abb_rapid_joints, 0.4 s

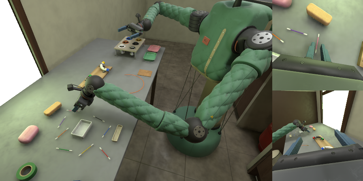R joints 85 89 -90 145 -2 -31 -99, 624 -302 261, 90 43 -7, 44 -89 15, 110. L joints 55 20 -45 81 -140 74 15, 1019 61 27, 56 -26 -79, -42 -91 0, 20. Torso joints 566. Camera 931 700 619, -29 -72 -63, -94 35 2
T_ROB_R: MoveAbsJ [84.6,88.6,-90.1,144.7,-2.5,-30.6,-99.2], vmax, fine, tool0;
T_ROB_R: g_MoveTo 110.0;
T_ROB_L: MoveAbsJ [55.3,19.6,-44.7,80.5,-140.0,73.6,14.7], vmax, fine, tool0;
T_ROB_L: g_MoveTo 20.3;
Set_torso [566.1];

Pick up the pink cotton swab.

T_ROB_L: MoveAbsJ [54.9,19.7,-44.9,80.1,-140.1,72.7,14.4], vmax, fine, tool0;
